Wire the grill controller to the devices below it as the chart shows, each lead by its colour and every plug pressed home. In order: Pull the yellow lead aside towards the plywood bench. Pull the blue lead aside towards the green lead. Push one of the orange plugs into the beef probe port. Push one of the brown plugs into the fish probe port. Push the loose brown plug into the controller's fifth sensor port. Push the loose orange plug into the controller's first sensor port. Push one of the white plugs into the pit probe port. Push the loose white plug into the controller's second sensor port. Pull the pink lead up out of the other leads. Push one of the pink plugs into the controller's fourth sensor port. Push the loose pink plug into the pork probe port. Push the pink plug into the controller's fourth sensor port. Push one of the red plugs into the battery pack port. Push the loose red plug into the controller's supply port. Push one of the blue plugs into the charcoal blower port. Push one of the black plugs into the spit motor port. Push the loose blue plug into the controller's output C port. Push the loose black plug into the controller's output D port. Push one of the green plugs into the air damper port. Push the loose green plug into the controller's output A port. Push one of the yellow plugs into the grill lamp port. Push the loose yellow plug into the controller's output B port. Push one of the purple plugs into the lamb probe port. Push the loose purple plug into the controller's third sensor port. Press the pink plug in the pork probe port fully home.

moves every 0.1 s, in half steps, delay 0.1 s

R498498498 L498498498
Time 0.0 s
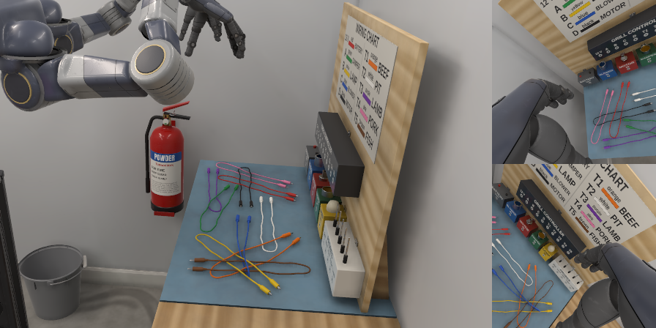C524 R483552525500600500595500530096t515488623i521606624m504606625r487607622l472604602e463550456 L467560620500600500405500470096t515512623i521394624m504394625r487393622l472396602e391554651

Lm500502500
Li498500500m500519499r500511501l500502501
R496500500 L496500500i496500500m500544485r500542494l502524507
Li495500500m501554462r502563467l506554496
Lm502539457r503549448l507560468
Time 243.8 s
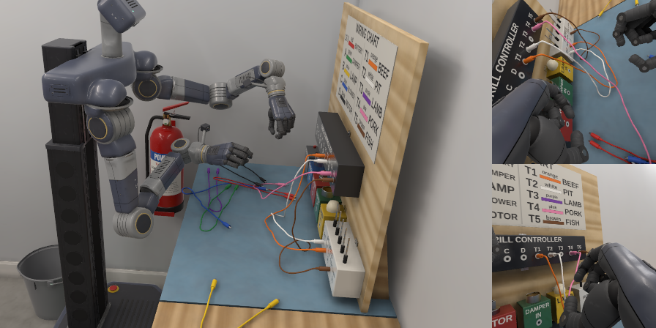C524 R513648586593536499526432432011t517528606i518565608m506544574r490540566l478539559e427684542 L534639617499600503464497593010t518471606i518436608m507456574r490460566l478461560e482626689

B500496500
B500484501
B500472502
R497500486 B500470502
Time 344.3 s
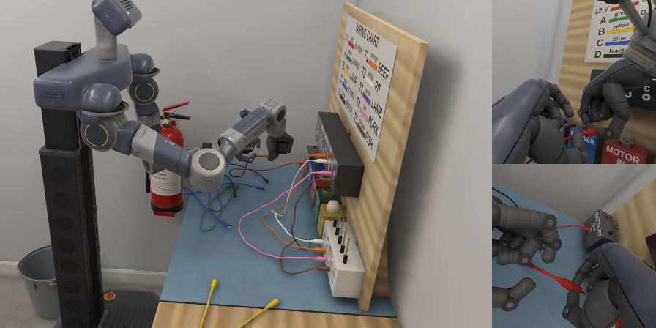C524 R534657608499600497542503591000t518536605i519556607m507545562r490543556l478542551e481631527 L522652611595529488471565430011t518472606i518434608m506456575r490460566l479461560e424686657

L528514503
L518512504
hold
L500500500
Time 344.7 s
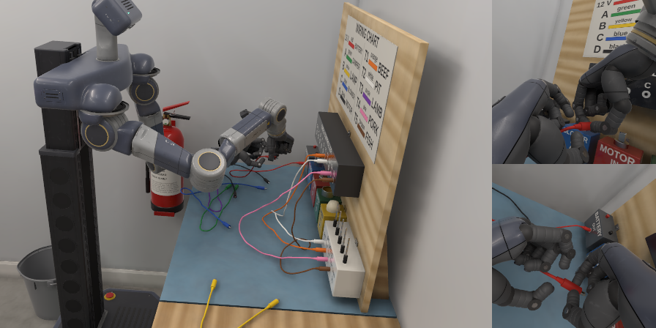C524 R534657608499600497542503591000t518536605i519556607m507545562r490543556l478542551e481631527 L529656611596526486472564428011t518472606i518434608m506456575r490460566l479461560e428685659

Lt500496500i500504500
Lt500495500i500505500
Li501505500
Li501505500
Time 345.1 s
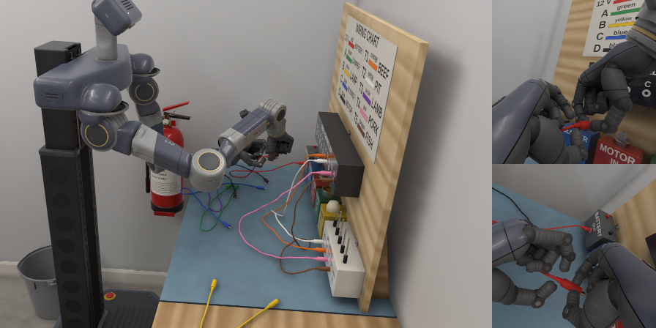C524 R534657608499600497542503591000t518536605i519556607m507545562r490543556l478542551e481631527 L529656611595526486472564428006t518468606i518437608m506457574r490460566l479461560e428685659

Lt500499500i501505500
Lt500499500i500505500
Lt500498500i500505500
Lt500497500i500505500
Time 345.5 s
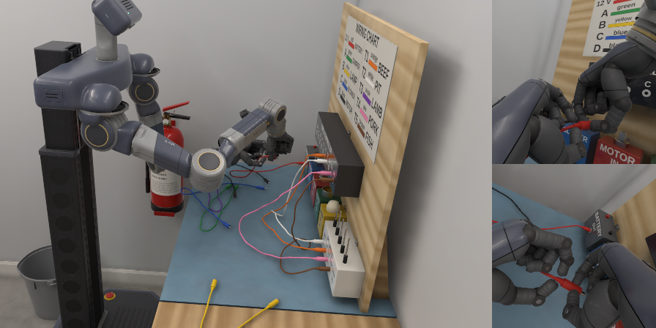C524 R534657608499600497542503591000t518536605i519556607m507545562r490543556l478542551e481631527 L529655611595526486472564428000t518466607i519444608m506457574r490460566l479461560e428685659

Lt500497500i501505500
Lt500496500i501505499
Lt501497498i501505497m500500499
Lt501489493i502512492m500500497r500500497l500500498
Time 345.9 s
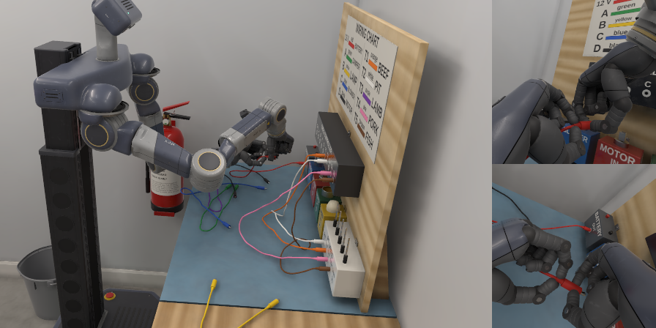C524 R534657608499600497542503591000t518536605i519556607m507545562r490543556l478542551e481631527 L529655611596526486472564428000t518464607i519447609m506456574r490460566l479461560e428685659

Lt502482489i503517487
Lt502481488i504518486m500500497r500500497l501500497
Rt501511495i502489493 Lm500500497r500500497
Rt501504498i501496498 Lm500500497l501499498
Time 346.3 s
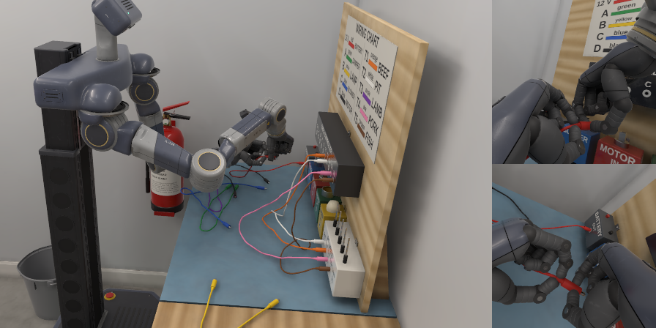C524 R534657608499600497542503591000t518536605i519556607m507545562r490543556l478542551e481631527 L529655611596526486472564428000t518463606i519447609m506456571r490460563l479461557e428685659

Rt500499500i499500500 Lm500500497r500500497l500500498
Rt499498500i496502500 Lm500500497l500500498
Rt500497501i499503500 Lm500500497r500499497l500500498
Rt500496500i499504499
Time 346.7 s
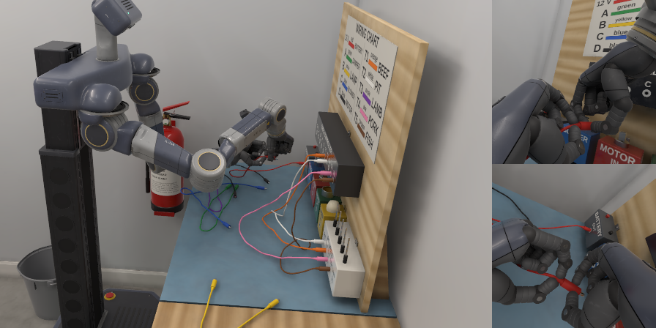C524 R534657608499600497542503591004t518533606i519559608m507545562r490543556l478542551e481631527 L529656611596526486472564428000t517463606i519447609m506456567r490460559l479460554e428685659

Rt500495500i499506500m500499505r500498504l500498503 Lm500500497r500499497l500499498
Rt500497500i499504500m500498507r500499503l500499503
Rm500499508r500498506l501498505
Rm500500506r500500504l501499503 Lm500499498r500499499l500499499
